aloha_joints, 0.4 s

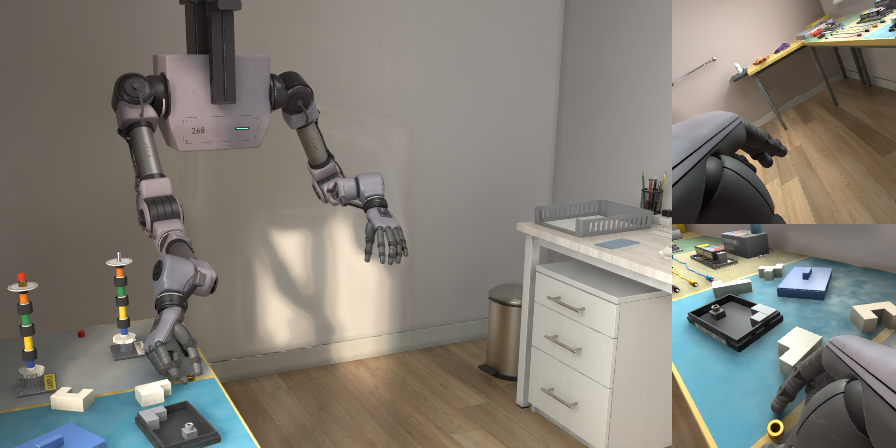R joints 30 -3 50 -25 -39 88, 700 -265 772, 47 37 -80, 50 -86 -11, 14, tips 15 26 124, 22 67 126, 5 44 74, -11 40 66, -27 38 60. L joints -23 27 130 20 -53 19, 402 307 861, 21 -17 -96, -97 4 -22, 96, tips 15 12 123, 26 -105 124, 5 -106 125, -16 -106 122, -40 -102 103. Torso joints 525. Base. Camera 2037 -574 1379, -88 41 -22, 42 91 0
[-0.408, 0.477, 2.273, 0.354, -0.919, 0.327, 1.00, 0.015, 0.012, 0.123, 0.026, -0.105, 0.124, 0.005, -0.106, 0.125, -0.016, -0.106, 0.122, -0.040, -0.102, 0.103, 0.531, -0.049, 0.876, -0.437, -0.685, 1.541, 0.15, 0.015, 0.026, 0.124, 0.022, 0.067, 0.126, 0.005, 0.044, 0.074, -0.011, 0.040, 0.066, -0.027, 0.038, 0.060, 0.525, 0.000, 0.000, 0.000]

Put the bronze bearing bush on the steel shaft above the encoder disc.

[-0.407, 0.477, 2.273, 0.354, -0.920, 0.327, 1.00, 0.015, 0.012, 0.123, 0.026, -0.105, 0.124, 0.005, -0.106, 0.125, -0.016, -0.106, 0.122, -0.040, -0.102, 0.103, 0.590, -0.053, 0.852, -0.406, -0.793, 1.331, 0.15, 0.015, 0.026, 0.124, 0.022, 0.068, 0.125, 0.005, 0.044, 0.075, -0.011, 0.040, 0.066, -0.027, 0.037, 0.060, 0.525, 0.000, 0.000, 0.000]
